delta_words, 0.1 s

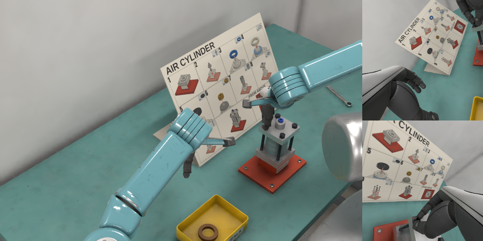R 221 836 948, 0 100 0, 3 0 100, 1, tips 16 35 124, 16 57 125, 7 45 63. L 5 832 805, 0 100 0, 26 0 -97, 57, tips 15 -10 124, 21 -83 126, 4 -83 125. Base. Camera 1005, 0 66 75, 100 0 0

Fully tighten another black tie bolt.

R down 1 away 1 cw 23 close 1t501513496i502489495m500500500 L away 1 open 1t500500500i500500500m500500500 B500500500
